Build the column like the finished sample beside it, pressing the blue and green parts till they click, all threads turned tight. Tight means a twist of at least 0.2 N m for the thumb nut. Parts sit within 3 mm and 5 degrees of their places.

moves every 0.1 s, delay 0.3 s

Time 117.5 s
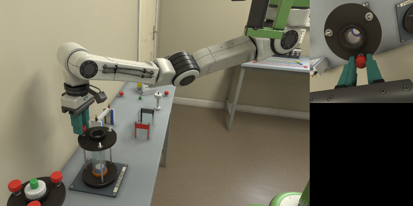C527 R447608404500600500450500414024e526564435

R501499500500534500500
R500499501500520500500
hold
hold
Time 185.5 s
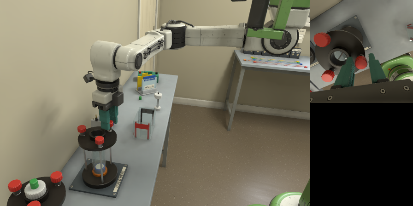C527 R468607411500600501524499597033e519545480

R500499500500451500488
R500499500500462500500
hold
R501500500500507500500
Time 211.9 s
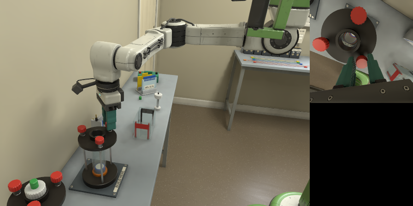C527 R468607411500600500445500584025e519544480

R501500499500553500492
R501500499500559500500e500502499
R501499499499560500500
R501499499499560500500e501502502
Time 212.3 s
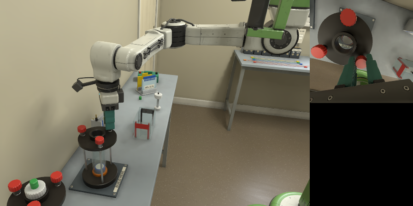C527 R468607411500600500490500600024e520545480

R501499499499561500500
R501499499499561500500e499502499
R501499499499560501500
R501499499499560501500
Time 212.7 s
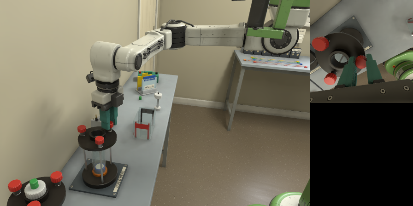C527 R468608411500600500569500572024e520546480

R501499499499560501500e500505500
R501499499499561500500
R501499499499561500500e500503500
R501499499499560501500
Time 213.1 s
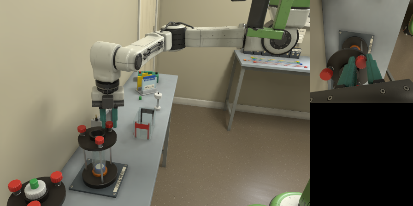C527 R468608411500600500600500494024e520548480

R501499499499560501500e500505500
R501499499499560500500
R501499499499560500500e500504499
R501499499499560500500
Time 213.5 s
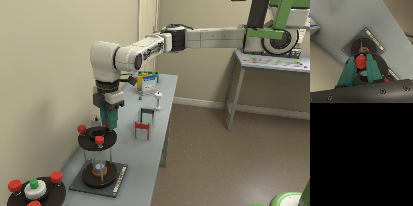C527 R468608411500600500559500420024e520549480

R501499499499560500500e501506500
R501499499499560500500
R501499499499558500500e501506500
R501499499499548501500
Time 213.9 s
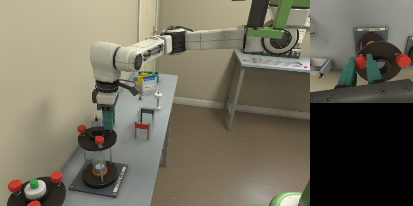C527 R468608411500600501477501403024e520552479

R501499499499535501500
R501499499499520501500
hold
hold
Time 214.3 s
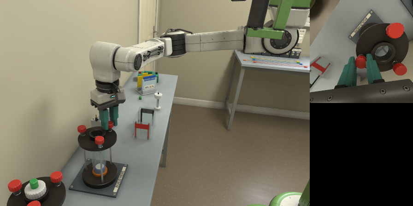C527 R468608411500600501424500435024e520553479

hold
R500499499499501500510
R500499499499501500509
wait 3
R500499500
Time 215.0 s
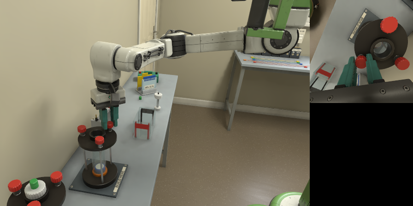C527 R468608411500600500417500444024e521555479

hold
hold
R501490502501499500531
R503483504501496500500
R509485511501488501500e502490515
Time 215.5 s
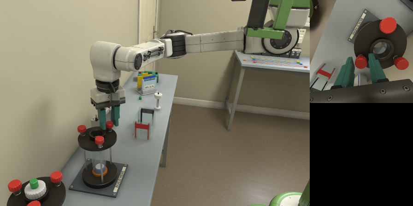C527 R468607411500600500417500445033e521555479

R515494520503479501500e506495524
R522498530504469502500e511495536
R527500537505461502500
R530500541506457503500
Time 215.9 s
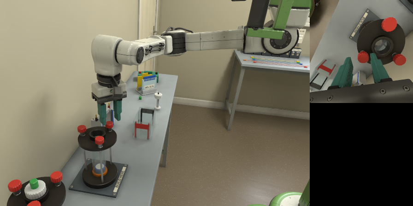C527 R470602414499600501424500435049e521552485

R531500541506456503500e523495547
R531500541506455502500
R531500541506455502500
R530500540506456502500e533492544
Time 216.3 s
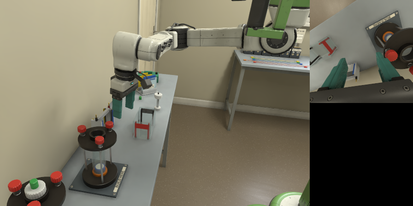C527 R480602430492599506470503405064e529550504

R530500540506456502500e537491543
R530499540507455503500e543490544
R530500539507455503500e547490542
R528502540508456502500e549487538
